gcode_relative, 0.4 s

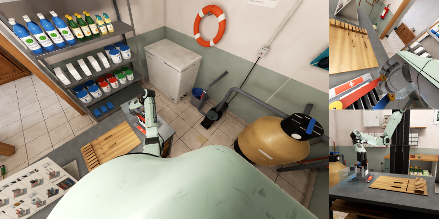R 614 -221 162, 0 -1 -100, 75 66 0, 19, tips 21 37 149, 31 74 150, 8 75 149, -13 48 80. Base. Camera 84 -50 940, 43 -39 -82, -67 -74 0

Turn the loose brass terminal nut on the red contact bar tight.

G91 G1 X1.1 Y0.1 Z0.2 A0.2 B-0.2 C-31.4 S0.0
M100 (thumb) 3.0 24.6 -9.2
M100 (index) -2.0 -12.5 -3.8
M100 (middle) 0.3 -10.7 -4.6
M100 (ring) 0.0 0.1 -5.2
